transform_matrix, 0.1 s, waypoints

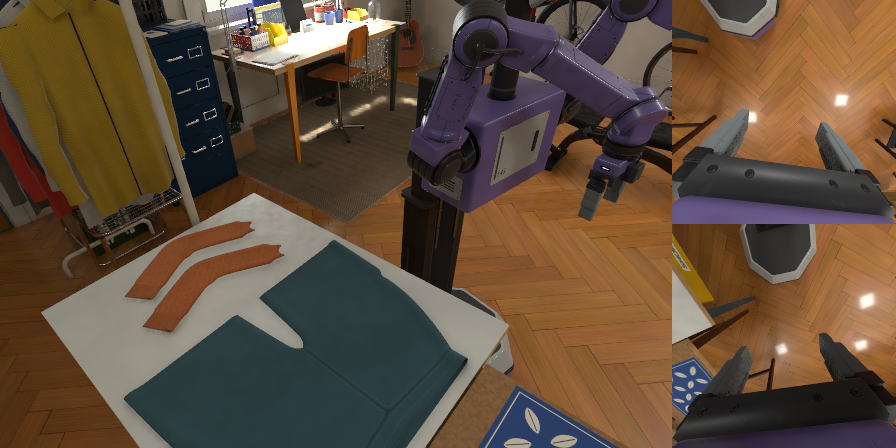R 359 -32 1024, 0 0 -100, 0 100 0, 94. L 454 375 1010, 0 0 -100, 0 100 0, 94. Base. Camera 641 -913 1567, -66 45 -60, 59 81 -5
right matrix: -1.000 -0.001 -0.003 0.359 -0.001 1.000 0.000 -0.032 0.003 0.000 -1.000 1.024; gripper: 0.094
left matrix: -1.000 0.000 -0.003 0.454 0.000 1.000 0.000 0.375 0.003 0.000 -1.000 1.010; gripper: 0.094
base: 0.000 0.000 0.000

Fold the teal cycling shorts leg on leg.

right matrix: -1.000 -0.001 0.000 0.358 -0.001 1.000 0.000 -0.031 0.000 0.000 -1.000 1.025
left matrix: -1.000 0.000 0.000 0.452 0.000 1.000 0.000 0.376 0.000 0.000 -1.000 1.010
base: 0.017 0.000 0.000
